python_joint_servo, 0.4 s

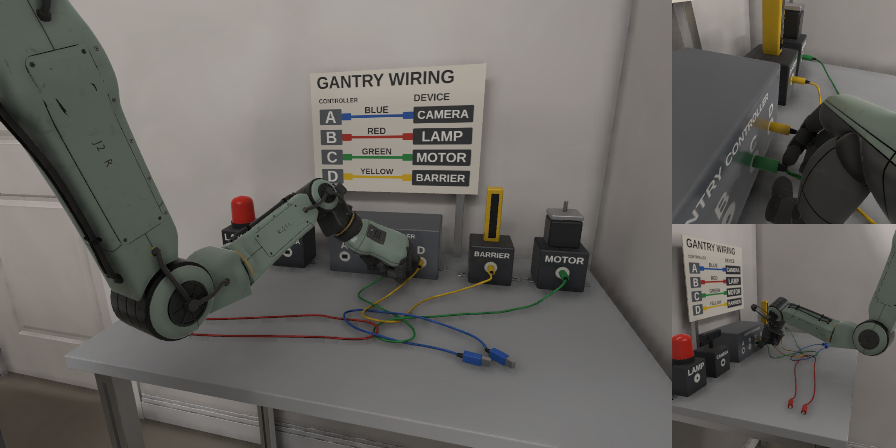R joints 15 9 96 -31 -71 88, 637 -236 29, 50 -1 -87, -2 -100 0, 6, tips 22 38 129, 24 74 130, 8 53 88, -13 49 78. Torso joints 666. Base. Camera -196 -396 398, 90 31 -29, 32 -95 -3
arm.servo_j([0.256, 0.162, 1.675, -0.544, -1.236, 1.529])
arm.gripper.move(0.006)
arm.move_thumb(0.022, 0.038, 0.129)
arm.move_index(0.024, 0.074, 0.130)
arm.move_middle(0.008, 0.053, 0.088)
arm.move_ring(-0.013, 0.049, 0.078)
torso.move(0.666)
base.move(0.000, 0.000, 0.000)

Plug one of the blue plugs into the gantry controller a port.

arm.servo_j([0.257, 0.158, 1.693, -0.541, -1.249, 1.519])
arm.gripper.move(0.008)
arm.move_thumb(0.022, 0.037, 0.129)
arm.move_index(0.024, 0.075, 0.130)
arm.move_middle(0.008, 0.053, 0.089)
arm.move_ring(-0.014, 0.049, 0.079)
base.move(0.000, 0.000, -0.001)
